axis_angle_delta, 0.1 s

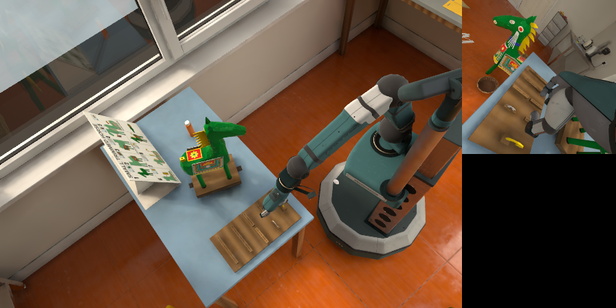R 218 529 863, 4 -3 -100, 25 97 -2, 25, tips 16 19 106, 16 75 108, 6 43 74. Base. Camera -79 828 2108, 41 -26 -88, -73 -67 -14

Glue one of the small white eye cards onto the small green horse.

position: -0.2 1.5 0.1; rotation: 0.17 -0.53 0.83 4.1; gripper: 2.4; thumb: 0.0 0.0 0.0; index: 0.0 0.0 -0.1; middle: 0.0 0.0 0.0
base: 0.0 0.0 0.0
